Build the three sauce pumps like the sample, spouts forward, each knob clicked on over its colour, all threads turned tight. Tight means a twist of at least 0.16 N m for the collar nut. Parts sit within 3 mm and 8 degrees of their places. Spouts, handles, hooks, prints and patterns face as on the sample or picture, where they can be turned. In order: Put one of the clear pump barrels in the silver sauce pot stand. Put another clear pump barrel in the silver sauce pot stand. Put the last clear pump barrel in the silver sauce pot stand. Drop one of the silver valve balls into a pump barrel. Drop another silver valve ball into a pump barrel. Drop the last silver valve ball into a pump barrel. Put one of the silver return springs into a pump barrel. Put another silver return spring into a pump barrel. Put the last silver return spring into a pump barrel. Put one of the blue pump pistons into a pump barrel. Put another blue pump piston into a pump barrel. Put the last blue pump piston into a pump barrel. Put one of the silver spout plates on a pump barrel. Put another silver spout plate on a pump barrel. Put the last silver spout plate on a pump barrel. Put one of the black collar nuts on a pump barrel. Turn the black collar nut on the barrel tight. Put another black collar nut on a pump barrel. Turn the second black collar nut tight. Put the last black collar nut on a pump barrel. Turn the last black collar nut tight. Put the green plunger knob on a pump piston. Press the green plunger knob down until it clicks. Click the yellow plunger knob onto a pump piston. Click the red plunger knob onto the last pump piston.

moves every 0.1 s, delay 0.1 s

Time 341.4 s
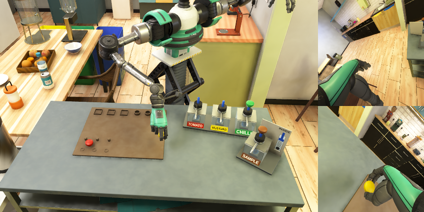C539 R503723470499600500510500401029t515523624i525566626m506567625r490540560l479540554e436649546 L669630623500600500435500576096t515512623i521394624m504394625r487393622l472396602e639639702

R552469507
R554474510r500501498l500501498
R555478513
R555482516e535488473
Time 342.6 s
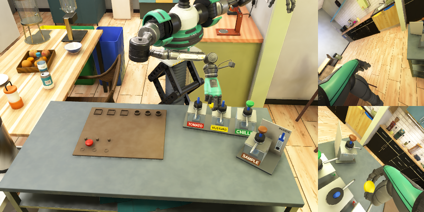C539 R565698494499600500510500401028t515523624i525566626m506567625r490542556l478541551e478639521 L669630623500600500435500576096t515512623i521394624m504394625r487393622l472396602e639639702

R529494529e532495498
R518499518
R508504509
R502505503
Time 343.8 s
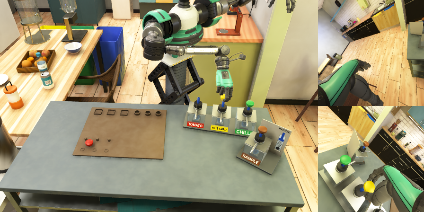C539 R579697507499600500510501401029t517523625i523567626m506567625r490543556l478541551e492637519 L669630623500600500435500576096t515512623i521394624m504394625r487393622l472396602e639639702

hold
Rt504545479
hold
R500501501
R500503501
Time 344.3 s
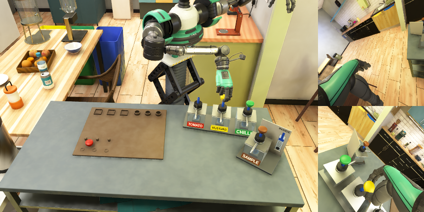C539 R579697507499600500510501401029t517523624i523567626m506566625r490543556l478541551e492637519 L669630623500600500435500576096t515512623i521394624m504394625r487393622l472396602e639639702

R500505500
R500506500t503545480
R500506500
R500506500
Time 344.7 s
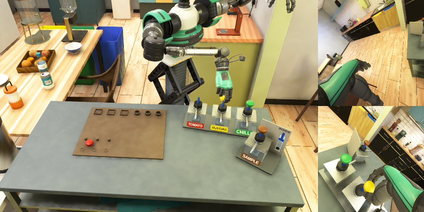C539 R579699507499600501510501401029t516523625i523566626m506567625r490543556l478541551e492638519 L669630623500600500435500576096t515512623i521394624m504394625r487393622l472396602e639639702

R500506500
R500506500
R500506500
R499507500t503545480
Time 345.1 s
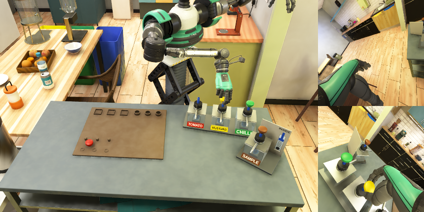C539 R579701507499600500510500401029t516523625i523566626m506567625r490543556l478541551e493639519 L669630623500600500435500576096t515512623i521394624m504394625r487393622l472396602e639639702

R499510500
R499512500
R499514500
R499516500t505545479i497476491
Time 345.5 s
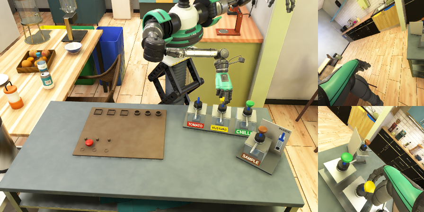C539 R579701507500600500510500401029t515523624i523566626m505567625r490543556l478541551e493639519 L669630624500600499435501576096t515512623i521394624m504394625r487393622l472396602e639639702

R499518500
R500501498500500500500
R499500499501500501500
L501500497
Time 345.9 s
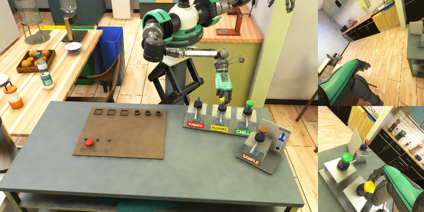C539 R579701507500600500510500401029t515523624i522566626m505567625r490543556l478541551e493639519 L669630624500600499435501576096t515512623i521394624m504394625r487393622l472396602e639639702

hold
hold
hold
hold
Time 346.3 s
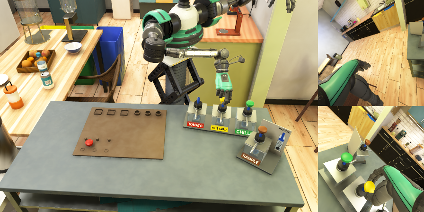C539 R579701507500600500510500401029t515523624i522566626m505567625r490543556l478541551e493639519 L669630624500600499435501576096t515512623i521394624m504394625r487393622l472396602e639639702

R500502500500499501500t503536487i499481493m500484493
Rt501513497i500493498m500494498
R499502501500500501500t500499500i500501500m500501500
R499501500t500499500i499502500m500501500
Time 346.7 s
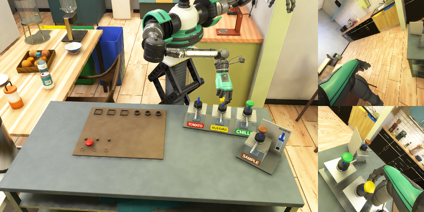C539 R579701507499600500511500401030t515522624i523567626m505567625r490543556l478541551e493639519 L669630623500600500435500576096t515512623i521394624m504394625r487393622l472396602e639639702

Rt500499500i499502500m500502500
R500499500t500499500i499502500m500502500
R500494500t500495499i499505500m500506500r500499501l500499501
R499487500t500491499i500511499m501511500r500500503l501498503
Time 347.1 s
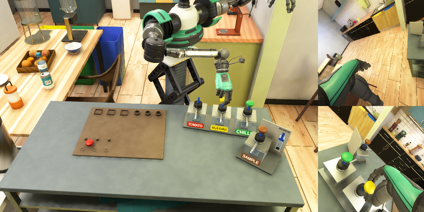C539 R579701507498600500511500401036t515519624i522570626m505570625r490543556l478541551e493639519 L669630623500600500435500576096t515512623i521394624m504394625r487393622l472396602e639639702

R495478496t500489500i501514500m501515500r500499504l501498505
R488472490m501510500r500497504
R475475478t500497500i501505500r500498505e470493503
R462485469i501501500r500499505l500500502e458498505
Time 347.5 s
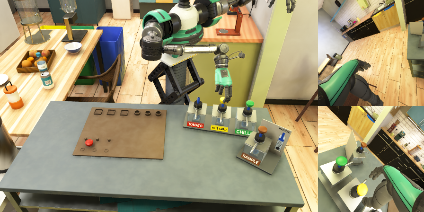C539 R576692504498600500511500401061t515508624i523584626m506584625r490540561l479539556e490637519 L669630623500600500435500576096t515512623i521394624m504394625r487393622l472396602e639639702

R453495464t500501500e453502508
R450501464l500500502
R450505466r500500501
R450508468r500500501l501500502
